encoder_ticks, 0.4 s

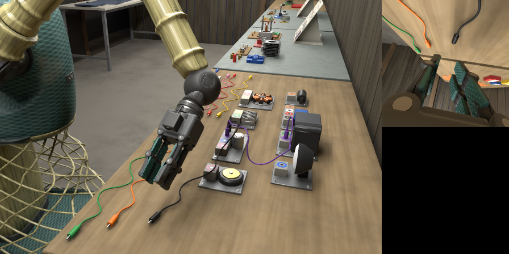R joints 136 -5 -25 105 -40 -53 -49, 629 -561 98, -36 -70 -61, 88 -47 3, 30. Torso joints 488. Base. Camera 755 -1140 501, -8 89 -44, 100 10 0
3600,1990,1762,3246,1596,1446,1493,30,488,0,0,2048

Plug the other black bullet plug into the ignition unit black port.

3561,1996,1740,3243,1562,1472,1491,30,488,0,0,2048
